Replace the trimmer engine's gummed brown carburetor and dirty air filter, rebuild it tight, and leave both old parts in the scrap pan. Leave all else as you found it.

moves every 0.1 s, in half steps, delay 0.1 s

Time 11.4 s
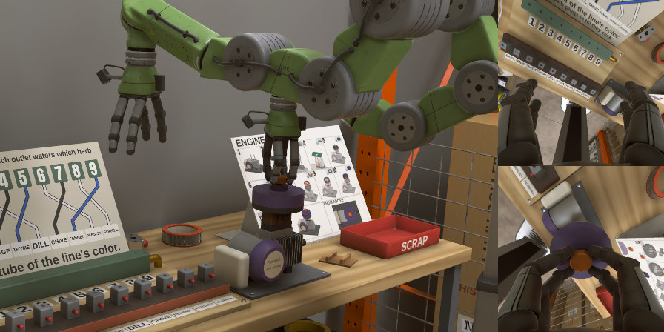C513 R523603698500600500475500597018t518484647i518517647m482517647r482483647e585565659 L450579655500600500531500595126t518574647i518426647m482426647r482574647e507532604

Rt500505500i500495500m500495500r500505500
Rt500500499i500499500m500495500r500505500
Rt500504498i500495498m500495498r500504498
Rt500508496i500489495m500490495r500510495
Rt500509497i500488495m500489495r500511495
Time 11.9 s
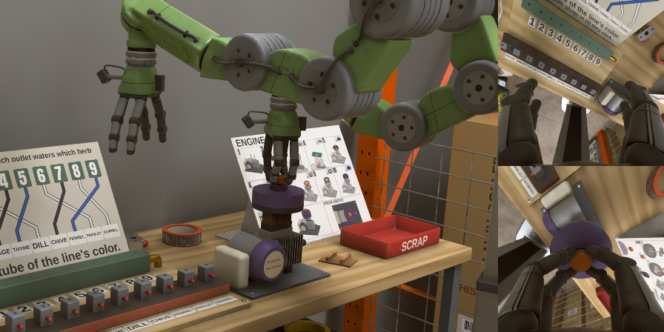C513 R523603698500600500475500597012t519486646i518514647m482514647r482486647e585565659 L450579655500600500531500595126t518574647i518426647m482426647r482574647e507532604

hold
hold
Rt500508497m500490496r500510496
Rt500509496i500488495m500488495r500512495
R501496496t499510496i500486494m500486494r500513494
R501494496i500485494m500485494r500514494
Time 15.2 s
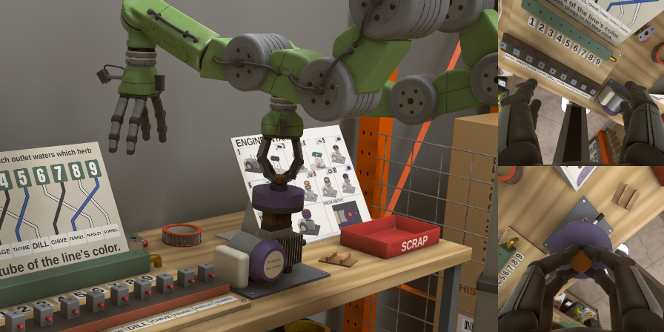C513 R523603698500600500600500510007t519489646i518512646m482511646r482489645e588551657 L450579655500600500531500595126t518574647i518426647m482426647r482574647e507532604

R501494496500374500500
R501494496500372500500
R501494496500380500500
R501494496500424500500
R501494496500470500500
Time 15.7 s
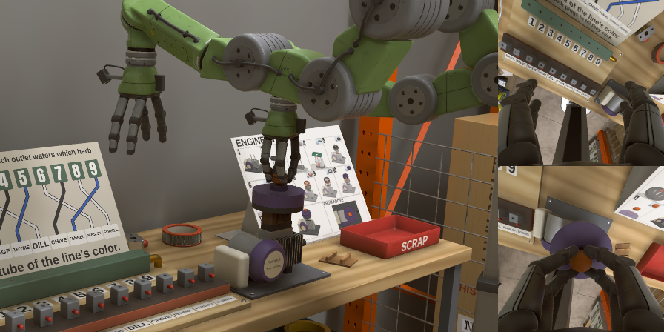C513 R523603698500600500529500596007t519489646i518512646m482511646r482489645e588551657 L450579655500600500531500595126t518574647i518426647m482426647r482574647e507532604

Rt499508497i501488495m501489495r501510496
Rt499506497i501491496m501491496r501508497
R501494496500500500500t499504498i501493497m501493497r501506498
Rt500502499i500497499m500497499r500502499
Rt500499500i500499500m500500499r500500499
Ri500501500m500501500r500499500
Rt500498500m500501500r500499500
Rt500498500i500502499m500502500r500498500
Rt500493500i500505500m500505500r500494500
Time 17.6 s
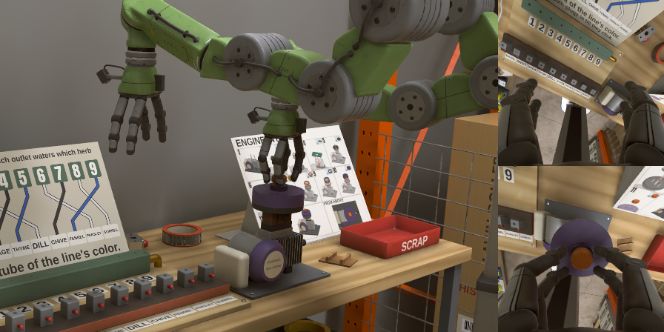C513 R524602697500600499571500571038t518473646i518527646m482527646r482472646e588555657 L450578655500600500531500595126t518574647i518426647m482426647r482574647e507532604

R499500485500626500500
R495500485500626500500
R488498487501626498500
R484498492501626498500
R484498498500626500500e480508510
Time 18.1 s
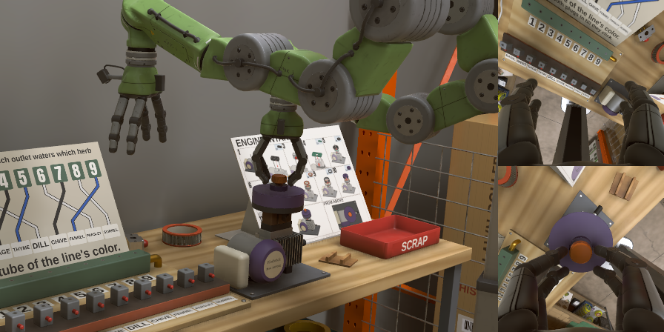C513 R522602694500600500595500467038t518473646i518527646m482527646r482472646e586562657 L450579655500600500531500595126t518574647i518426647m482426647r482574647e507532604

R487500506500626500500e484500509
R490498511500626500500e483498511 Le497498501
R493498514500626500500e484498509
R496498516500626500500
R500498517500626500500e490502511
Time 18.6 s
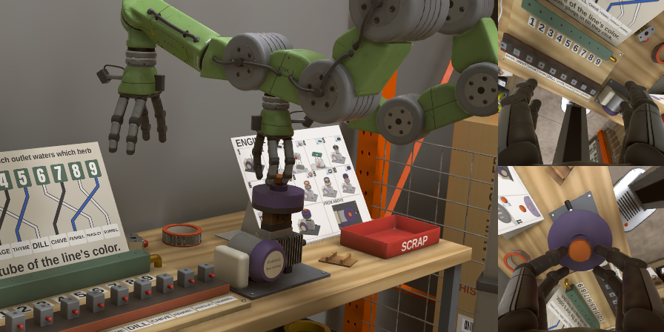C513 R519602697500600500512500401038t518473646i518527646m482527646r482472646e582562660 L450578655500600500531500595126t518574647i518426647m482426647r482574647e507532604

R505500517502626501500e495500509
R509498516502624501500e498496506
R514500514500626500500e501500504
R515498512500626500500e503500503
R519498507500626500500e504502501
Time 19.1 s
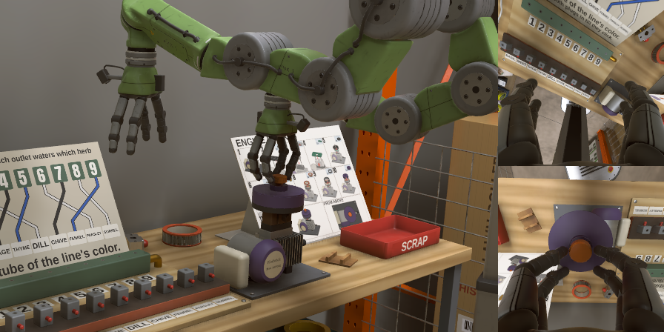C513 R521602702500600500416500445038t518473646i518527646m482527646r482472646e583562661 L450579655500600500531500595126t518574647i518426647m482426647r482574647e507532604

R520498505500626500500e507500498
R520498499500626500500e510500497
R519498494500626500500e510500495
R520500490500626500500e513500494
R517498487500626500500t500502500i500498500m500497500r500502500e512504491
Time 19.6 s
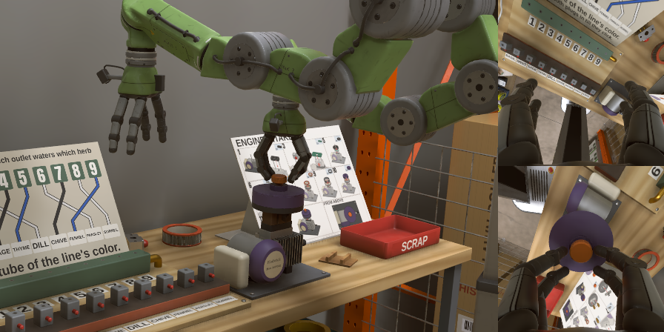C513 R525602702500600500414500551038t518473646i518527646m482527646r482472646e586562659 L450579655500600500531500595126t518574647i518426647m482426647r482574647e507531604

R514498484501626498500t500505500i500495500m500495500r500504500e508510490
R511498483501616498500
R507500487500576500500t500505500i500495500m500495500r500504500
R502500494500522500500t500504500i500501500m500496500r500504501
R499500504500456500500t501500500i500501500r500504501
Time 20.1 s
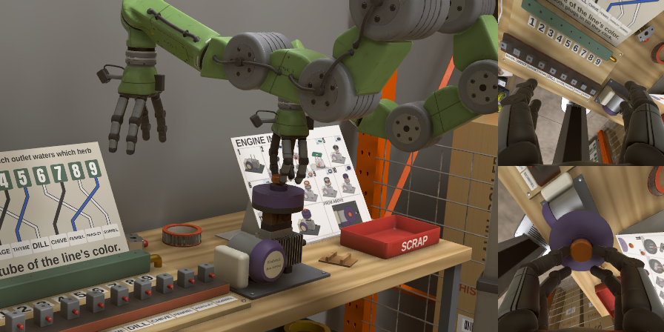C513 R527602699500600500474500597031t518478647i518524647m482522646r482477646e588565658 L450578655500600500531500595126t518574647i518426647m482426647r482574647e507532604

R496498511500404500500t500502499i500496499m500498499r500502499
R491498514500380500500t500508498i500487497m500491497r500509497
R487498512500374500500t500513496i500480494m500484494r500515494
R485498507500374500500t500515495i500478493m500483494r500516494
R482498502499374502500t500516494i500478492m500487495r500512495e490472505 Le497502501
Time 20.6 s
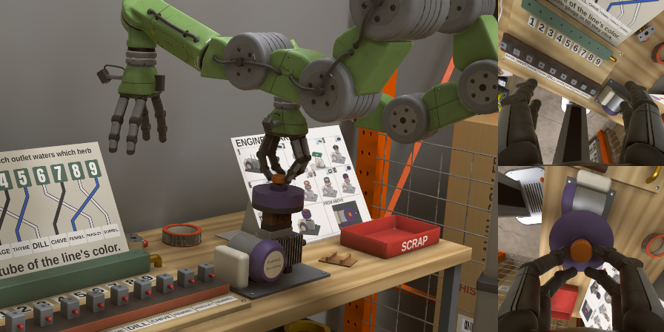C513 R525602702501600500405501532028t519479647i518522647m482507642r482492642e585560659 L450579655500600500531500595126t518574647i518426647m482426647r482574647e507532604

R482496498499374502500t500516494m500494498r500506498
R483496494501374503500t500515495i500480493m500497499r500504499
R483496490502374501500t500514495i500482494m500498500r500502500e490494503
R486496486500374500500t500512496i500484495m500499500r500501500e489500502
R489496483500374500500t500511497i500487496m500502501r500498501e491504501 L501498496
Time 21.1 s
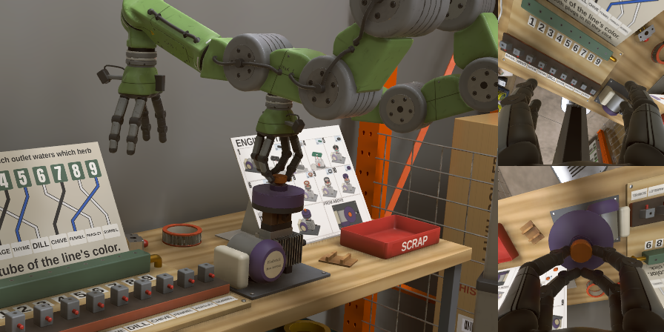C513 R520602702500600500422501437027t519479647i518522647m482506642r482492642e584556660 L450579655500600500531500595126t518574647i518426647m482426647r482574647e507532604

R492496480500374500500t500509497i500489497m500504501r500496501e497500497
R495496477500374500500t500507498i500491498m500506502r500494502e499498496
R500496477500374500500t500506498i500493498m500506502r500493502e502500494
R506498479500374500500t499508497i500491497m500503501r500497501e505504493
R510498478500374500500t499512496i500487496m500497499r500503499e506504494
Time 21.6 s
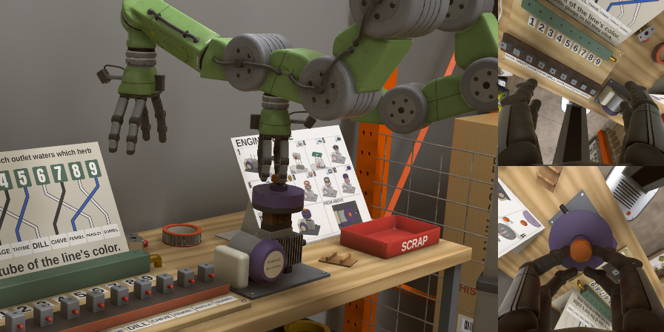C513 R519602697500600500523500403029t519478647i518523647m482512644r482486644e584556659 L450579655500600500531500595126t518574647i518426647m482426647r482574647e507532604

R513498481500376500500t500516494i500482493m500491496r500510496e509504493
R514498484500374500500t500517493i500479492m500489495r500512495e511502493
R517496487500374500500t500516494i500480493r500508497e511502493
R520496490500374500500t500514495i500481494m500497499r500503499e511502493
R521496495500374500500i500482494m500498500r500501500e510502495
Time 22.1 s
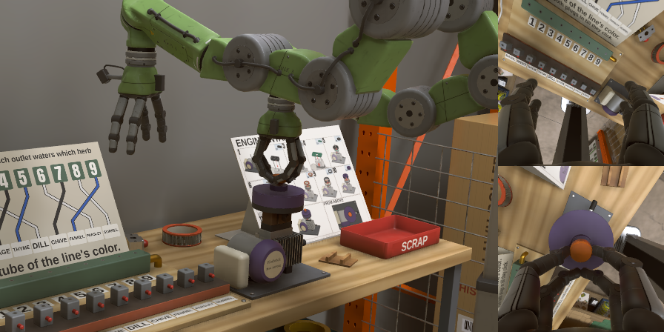C513 R522602694500600500597500477027t519479647i518522647m482506641r482493642e587557656 L450579655500600500531500595126t518574647i518426647m482426647r482574647e507532604

R522496499500374500500t500513496i500484495m500499500e510502497
R520496505500374500500t500512496i500485495m500500501r500499500e507502498
R518496509500374500500t499511497i500487496m500502501r500498501e504498499
R515496512500374500500t499509497i500489497m500504501r500496501e501498503
R510498512502382501500t500508498i500491498m500505502r500495502
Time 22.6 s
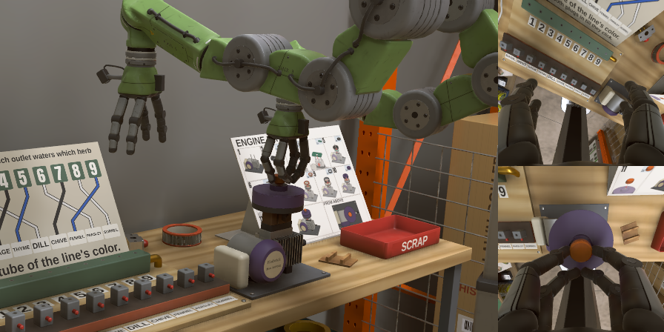C513 R527602695500600499564501577028t519478647i518522647m482507643r482491643e590557655 L450578655500600500531500595126t518574647i518426647m482426647r482574647e507532604

R508498507502424501500t500507498i500493498m500506502r500494502
R504498501500468500500i500492498m500503501
R503498499500494500500
Rt500508498i500490497m500499500r500501500
Rt500507498i500491497m500498499r500502499
Rt500502499i500497499m500499500r500501500
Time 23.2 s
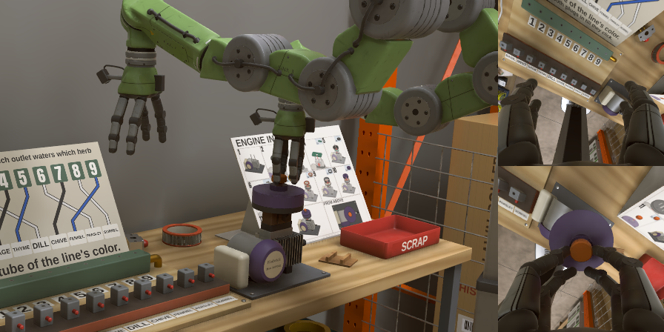C513 R527602697500600500523500597028t519479647i518523647m482512644r482486645e591556655 L450579655500600500531500595126t518574647i518426647m482426647r482574647e507532604

Rt500499500i500501500m500501500r500499500
Rt500498500i500501500m500503500r500497500
Rt500498500i500502500m500504500r500496500
Rt500498500i500503500m500504501
Rt500495500i500505500m500509501r500493501
R501498498t500497500i500503500m500510502r500492502
Rt500498499i500500499m500509501r500492501
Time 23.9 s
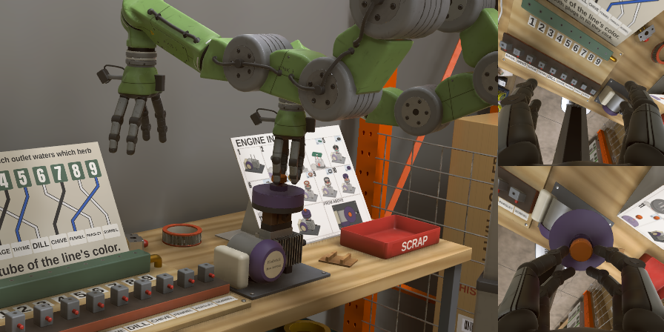C513 R528602697500600500523500597039t519473647i518528647m482519645r482480645e591556655 L450579655500600500531500595126t518574647i518426647m482426647r482574647e507532604

Rm500506501r500495501
R501498496500508500500
R499498491500550500500r500498501
R495498485500594500500m500501500
R489498483500620500500
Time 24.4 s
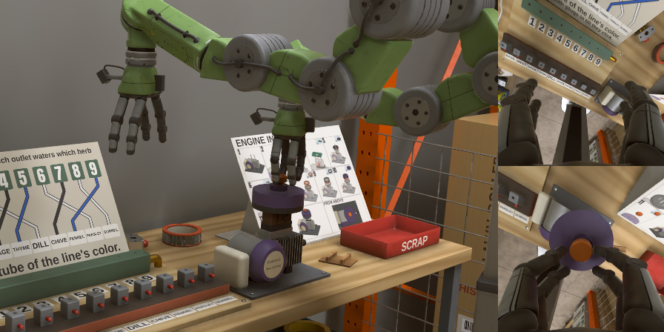C513 R527602696500600500536500593039t519473646i518527646m482526646r482474646e591557655 L450579655500600500531500595126t518574647i518426647m482426647r482574647e507532604

R486500485500626500500
R485500488500626500500e485516505
R484498492500626500500e485504507
R482498496500626500500e482498508
R483498500500626500500e481500510
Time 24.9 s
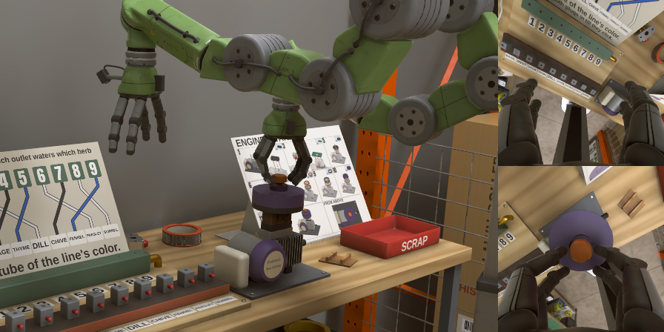C513 R524602694500600500599500512039t519473646i518527646m482526646r482473647e588561656 L450579655500600500531500595126t518574647i518426647m482426647r482574647e507532604

R485498505500626500500e482500508
R487498508500626500500e481500510
R489498513500626500500
R493498514500626500500e483504511
R496498518502626501500e488498509
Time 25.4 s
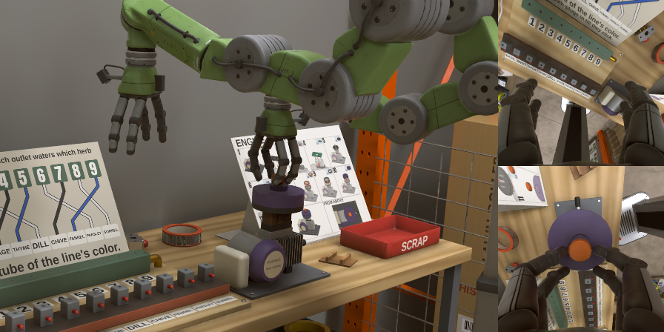C513 R519602695500600500554500416039t519473646i518527646m482526646r482473647e584562659 L450579655500600500531500595126t518574647i518426647m482426647r482574647e507533604

R500500517500626500500e491496507
R505500517500626500500e494500506
R509498516500626500500e495502507
R512498513500626500500e499502504
R516498510500626500500e504500501
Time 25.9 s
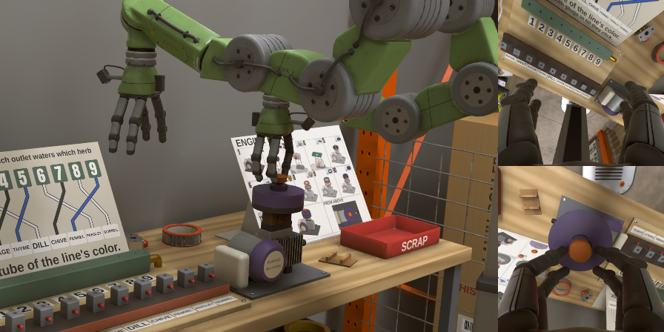C513 R520602701500600500439500421039t519473646i518527646m482526646r482473647e582562661 L450579655500600500531500595126t518574647i518426647m482426647r482574647e507533604

R519498507500626500500e507498498
R520498503501626498500e507500498
R520498499501624498500e510502497
R520498497500624500500e511502493
R520500492500626500500e513502494
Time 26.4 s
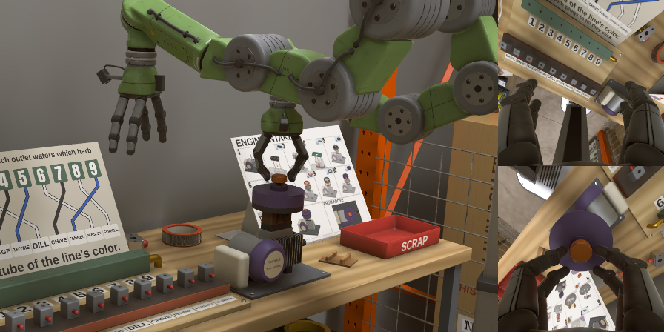C513 R524602702500600500402500519039t519473646i518527646m482526646r482473647e585562660 L450579655500600500531500595126t518574647i518426647m482426647r482574647e507532604

R517500487500626500500t500502500i500498500m500498500r500503500e512504491
R514498484500626500500t500505500i500496500m500496500r500505500e509512493 Le497498501
R511498483500618500500r500505500
R507498487500576500500t500504500i500496500m500496500r500505500
R502498494501522498500t500504500i500501500m500496500r500504500
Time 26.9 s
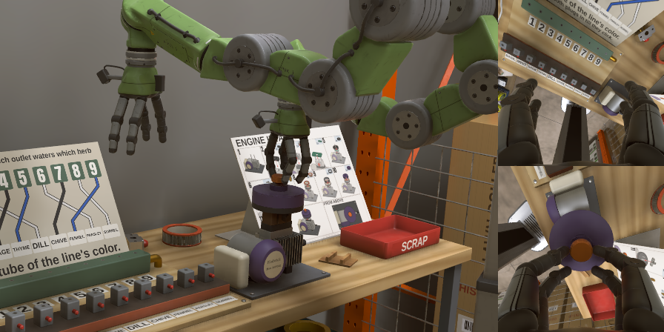C513 R527602700500600500462500593033t519477646i518525646m482524646r482477647e588564658 L450579655500600500531500595126t518574647i518426647m482426647r482574647e507532604

R499500504501456498500t500503499i500495499m500497499r500504499
R494500511500406500500t500507497i500487496m500490497r500511496
R491498514499380502500t500512495i500480493m500484494r500517493
R487498512500374500500t500513495i500480493m500485494r500516493
R485496507502374501500t499514495i500480493m500489496r500511496e489470507 Le497502501
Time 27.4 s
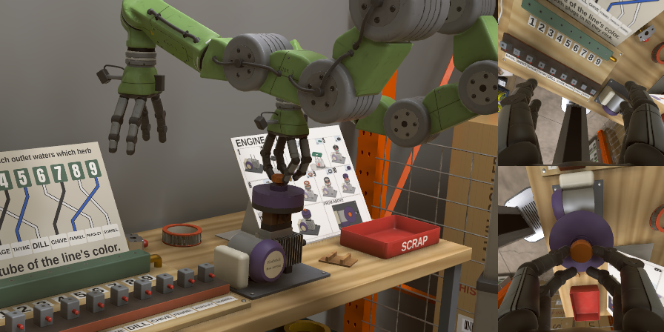C513 R526602701500600499428501570029t519478646i518523646m482513643r482489643e587562659 L450579655500600500531500595126t518574647i518426647m482426647r482574647e507532604

R484496503501372503500t499515495
R484496498499374502500m500495499r500504499
R483496494500374500500
R483496489500374500500e488490504
R486496486500374500500e489498502
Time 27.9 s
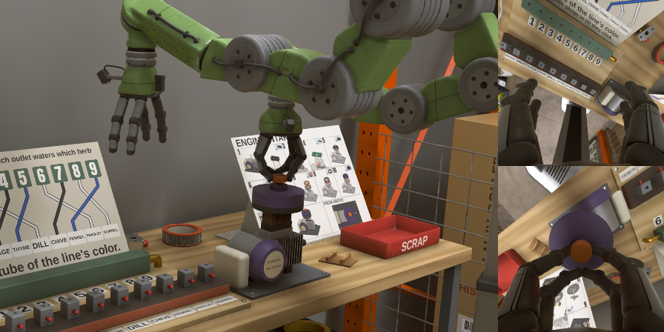C513 R522602702500600500406500466028t518479646i518522646m482507642r482495642e584556660 L450579655500600500531500595126t518574647i518426647m482426647r482574647e507533604

R489496483499374502500e492502499
R490496480499374502500e496502499
R495496479500374500500e499500496
R499496478500374500500e501500496
R504496478500376500500e505502493
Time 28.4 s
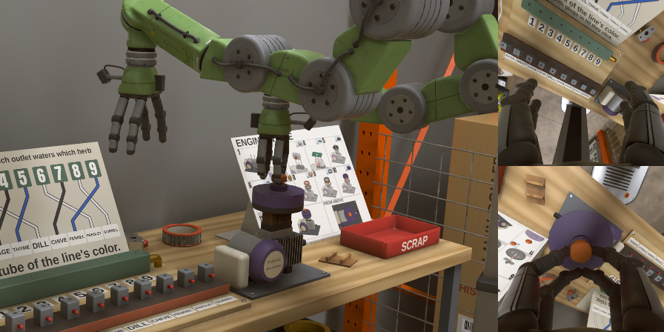C513 R519602699500600500489500401027t518479646i518522646m482507642r482495642e584556659 L450579655500600500531500595126t518574647i518426647m482426647r482574647e507533604

R508496477500376500500e506504494
R511496481500374500500e509502493
R515496482500374500500e511502493
R518496485500374500500e511500493
R520496490500374500500e511502493
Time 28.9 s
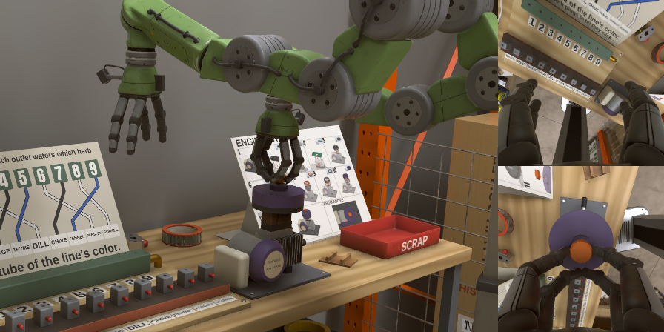C513 R521602694500600500590500456027t518479646i518522646m482507642r482495642e587557656 L450579655500600500531500595126t518574647i518426647m482426647r482574647e507533604

R521496495500374500500e510500495
R520496499500374500500e510502497
R520496503500374500500e507502498
R519496507502374501500e504502499
R516496510502374501500e502498501
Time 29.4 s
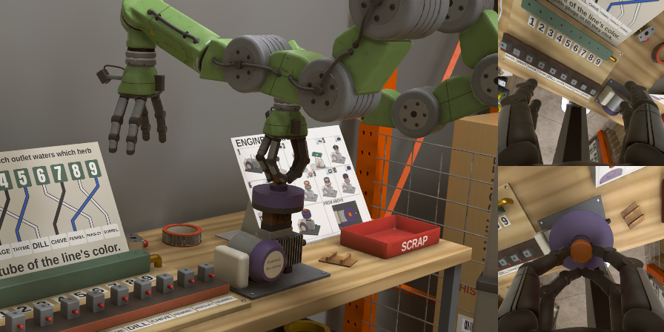C513 R525602694500600499585501552028t518479646i518522646m482507642r482495642e590557655 L450579655500600500531500595126t518574647i518426647m482426647r482574647e507533604

R513496511500382500500e499494504
R508496507500424500500
R506496502500470500500
R503496497502494501500i499480493r500505498
R503496497
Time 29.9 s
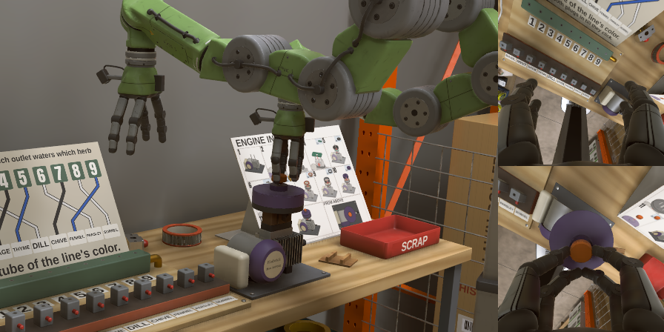C513 R527602697500600499523501597028t518479646i518522646m482507642r482495642e590556656 L450579655500600500531500595126t518574647i518426647m482426647r482574647e507533604

Rt500514495i499480493
Rt500511496i499484495m500496498r500504498
Rt500504499i500495499m500499500r500501500
Rt500499500i500501500m500501500r500499500
Rt500499500i500501500m500501500r500499500
Rt500498500i500501500m500502500r500498500
Rt500498500i500502500m500502500r500497500
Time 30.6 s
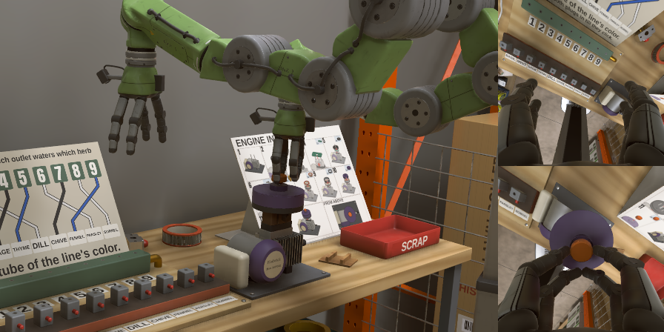C513 R527602697500600500523500597032t518477647i518525647m482508642r482493642e591556655 L450579655500600500531500595126t518574647i518426647m482426647r482574647e507533604

Rt500495499i500505499m500508501r500491501
Rt500496500m500513503r500485503
Rt500498500i500502500m500514503r500485504
Ri500499500m500511502r500489503
R501498496500508500500m500506501r500494501
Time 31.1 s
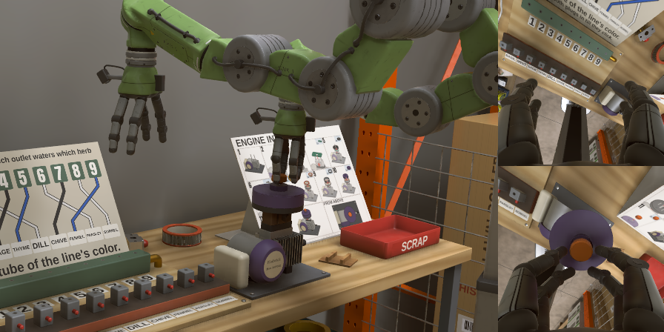C513 R527602697500600500523500597041t518473646i518529646m482522645r482478645e591556655 L450579655500600500531500595126t518574647i518426647m482426647r482574647e507533604

R499498491500550500500i500498500m500503501r500496501
R495500485500596500500m500502501
R491500484500620500500
R486498485500624500500
R485498488500626500500e485512507
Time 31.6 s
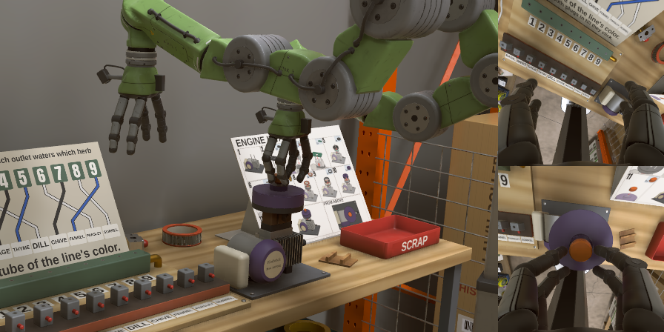C513 R526602695500600500578500563038t518473646i518527646m482527646r482473647e589561656 L450579655500600500531500595126t518574647i518426647m482426647r482574647e507533604

R484500492500626500500e485502507
R482500496500626500500e482498508
R483498500500626500500e481498510
R485498505500626500500e479498512
R486498510500626500500e481500512
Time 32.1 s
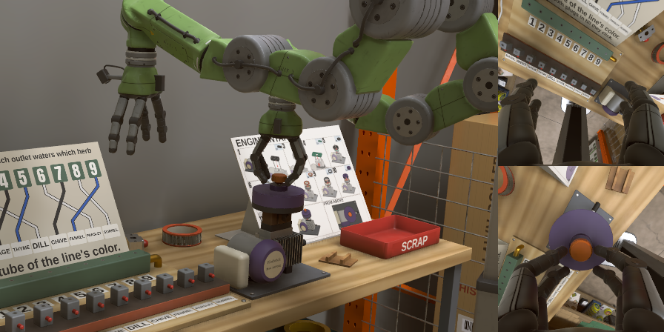C513 R521602694500600500590500457038t518473646i518527646m482527646r482473647e585561657 L450579655500600500531500595126t518574647i518426647m482426647r482574647e507533604

R489498513500626500500e481500510
R493498514502626501500e484500509
R496498516500626500500e488502510
R500498517500626500500e488502510 Le497498501
R505498517500626500500e492502510 Le497496501
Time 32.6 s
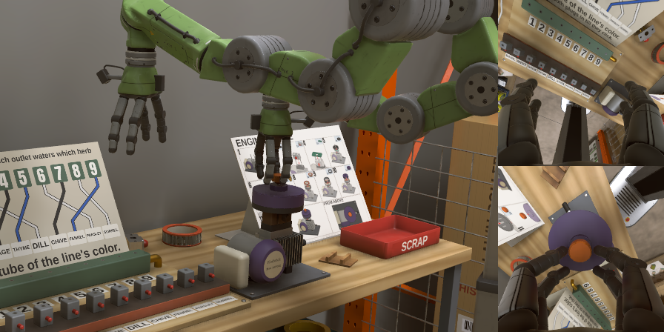C513 R519602698500600500501500400038t518473646i518527646m482527646r482473647e582561660 L450579655500600500531500595126t518574647i518426647m482426647r482574647e507533604

R509498516502626501500e498500506
R512498513502626501500e501498503
R516498510500626500500e504498501
R519498507500626500500e504498499
R520498505500626500500e508500496
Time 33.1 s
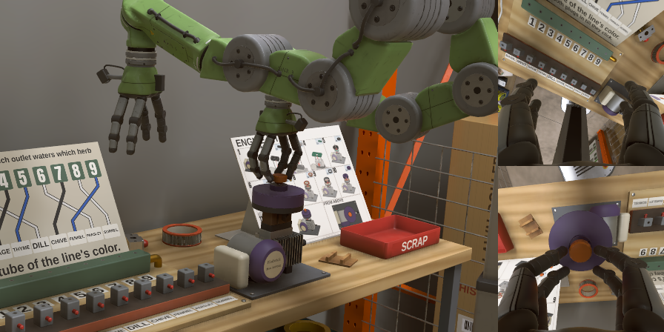C513 R521602702500600500411500455038t518473646i518527646m482527646r482473647e583561660 L450579655500600500531500595126t518574647i518426647m482426647r482574647e507532604

R519500500500624500500e510500495
R521500495500626500500e511502493
R519498490500626500500e511502493
R517498487500626500500t500502500i500498500m500497500r500503500e512502491
R514498484500626500500t500505500i500495500m500495500r500505500e510506491
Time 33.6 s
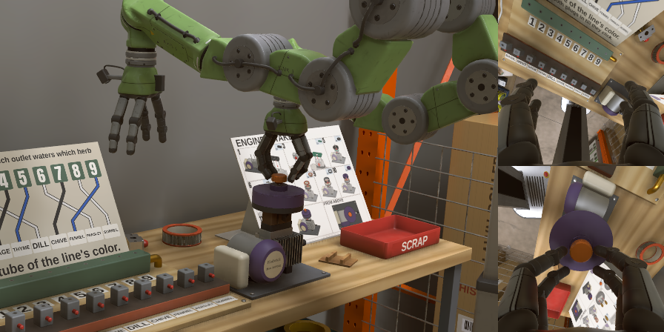C513 R525602702500600500414500551038t518473646i518527646m482527646r482473647e586561659 L450579655500600500531500595126t518574647i518426647m482426647r482574647e507532604

R512500483500618500500r500505500
R507500487500576500500t500504500i500495500m500495500r500505500
R502498494500522500500t500501500i500499500m500499500r500501500
R499498504500456500500t500505499i500492498m500493498r500508498
R494498511500406500500t500510497i500484495m500486495r500514495
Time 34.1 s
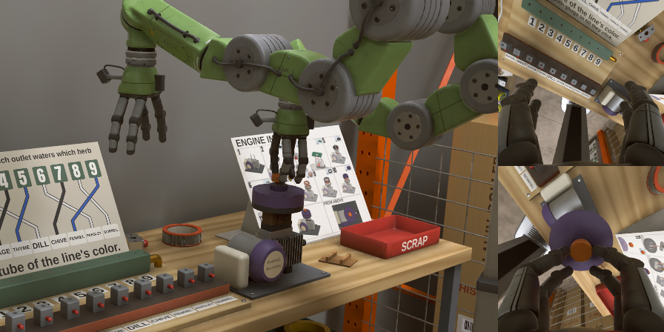C513 R527602699500600500473500596031t518477647i518524647m482521646r482479647e588564657 L450579655500600500531500595126t518574647i518426647m482426647r482574647e507532604

R489498513500380500500t500514495i500479492m500482493r500518493
R488498510500374500500m500487495
R485498507500374500500t500516495i500478492m500491497r500509497e489470507 Le497502501
R484496503502372501500m500495499r500506498
R482496498501374503500m500495498
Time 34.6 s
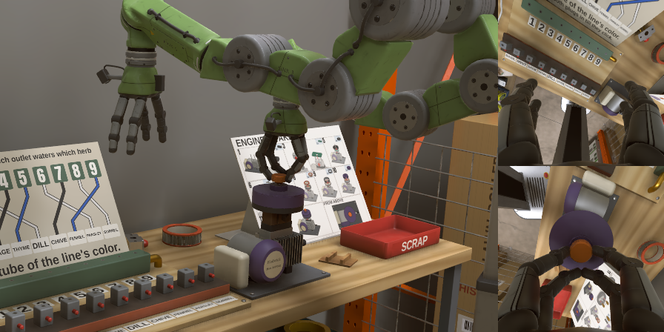C513 R525602702501600499405501532028t519479646i518522646m482506641r482494641e586558659 L450579655500600500531500595126t518574647i518426647m482426647r482574647e507533604

R483496494499374502500i500479493m500495498r500505498e487494506
R484494490500374500500t500513495i500482494m500497499r500503499e485500505
R486496486500374500500t500511496i500484495m500499500r500501500e489504502
R487496483500374500500t500509497i500486496m500502501r500499501e494500500
R492496480500374500500i500488496m500503501r500497501e497498497
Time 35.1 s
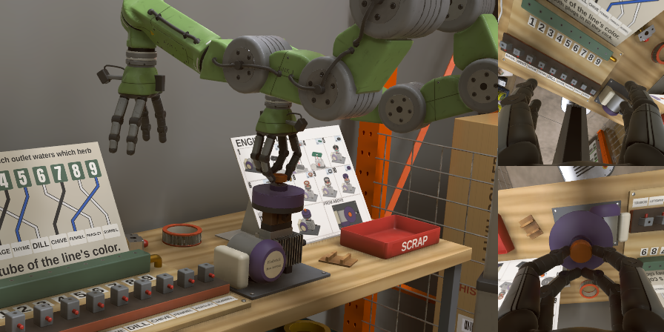C513 R520602701500600500430500429028t519479647i518522647m482507642r482494642e583556660 L450579655500600500531500595126t518574647i518426647m482426647r482574647e507533604

R495496477499374502500t500508497i500489497m500503501r500497501e499500496
R499496478499374502500e502502494
R504498478500374500500t499511497i500487496m500499500r500501500e505504493
R507498479500374500500t499515495i500482494m500494497r500507497e507502492
R513498481500374500500t499516494i500479492m500491496r500509496e509502493
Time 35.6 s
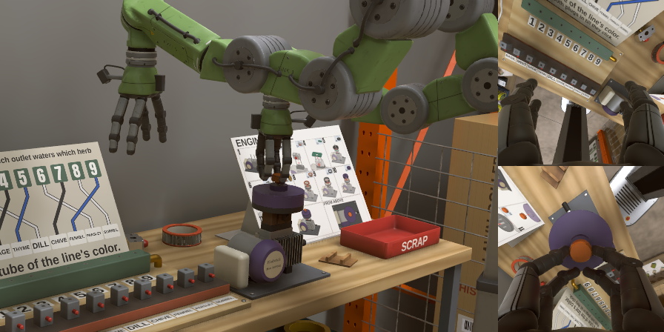C513 R519602697500600500533500406029t519478647i518522647m482510643r482491643e584556658 L450579655500600500531500595126t518574647i518426647m482426647r482574647e507533604

R517496483500374500500t500514495i500481494m500495498r500505498e512502491
R517496487500374500500t500511496i500484495m500499500r500501500e511504493
R519496490500374500500t500510497i500487496m500501501r500498501e510502495
R521496495500374500500t500508497i500489496m500503501r500497501e510502495
R522496499500374500500t500507497i500491497m500505501r500495501e510500497
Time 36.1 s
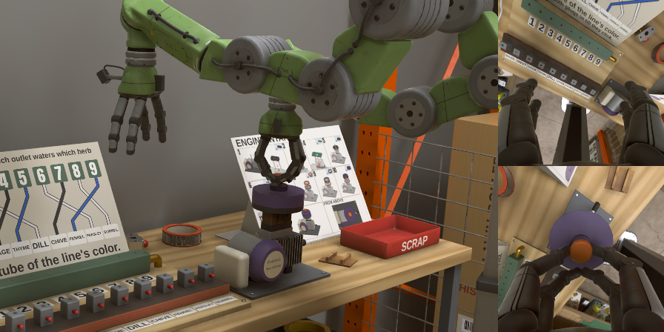C513 R523602694500600500599500488028t519479647i518522647m482507643r482493643e588557656 L450579655500600500531500595126t518574647i518426647m482426647r482574647e507533604

R520496503502374501500t500506498i500492498m500505502r500495502e507500498
R517496506502374501500t500509497i500490497m500502500r500499500e504498499
R516498510500374500500t500513496i501483495m500494498r500506498e499498502
R512498513500382500500t499516494i501478492m500489495r500511495e499494504
R508496507500422500500i501478492
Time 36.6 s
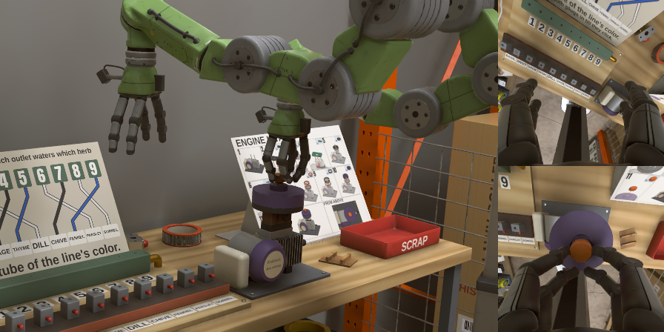C513 R527602696500600499555501584029t519479647i518523647m482511643r482490644e591557655 L450579655500600500531500595126t518574647i518426647m482426647r482574647e507533604

R504496501t499515495i501479493m500494498r500505498
Rt500512496i501482494m500498500r500502500
R503496497502500501500t500510496i501484495m500500501r500500501
Rt500509497i501487496m500503501r500498501
Rt500507498i501490497m500504501r500496501
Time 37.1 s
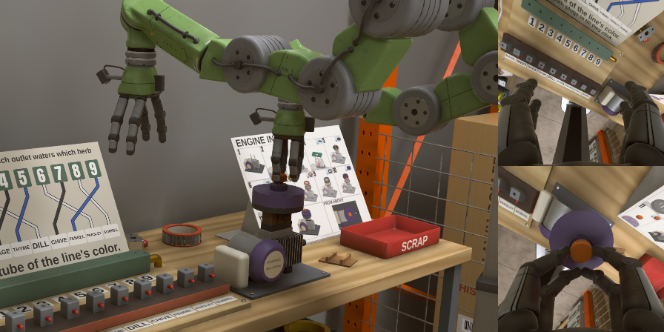C513 R527602697500600500523500597028t518479647i518522647m482507643r482493643e591556655 L450579655500600500531500595126t518574647i518426647m482426647r482574647e507533604

Rt500505499i501493498
Rt500502499i500497499m500499500r500500501
Rt500500499i500499500r500502500
Rt500499500i500501500m500499500r500501500
Rt500499500i500501500m500501500r500499499
Rt500498500i500502500m500503500r500498500
Rt500495500i500505500m500508501r500492501
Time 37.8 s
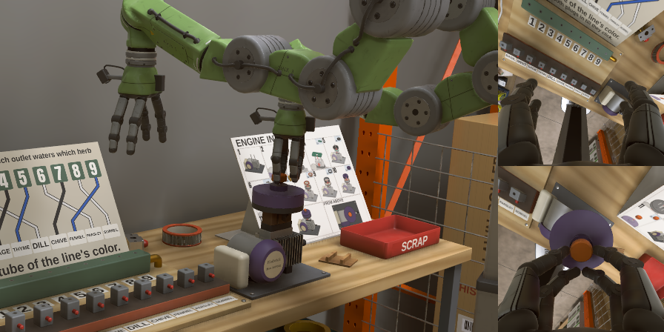C513 R527602697500600500523500597032t519477647i518525647m482509643r482491644e591556655 L450579655500600500531500595126t518574647i518426647m482426647r482574647e507533604

Rt500494500i500505499m500514502r500486502
Rt500497500i500502499m500513502r500486502
Rt500501500i500499500m500510502r500489502
R501498496500508500500i500498500m500506501
R499498491500550500500t500501500
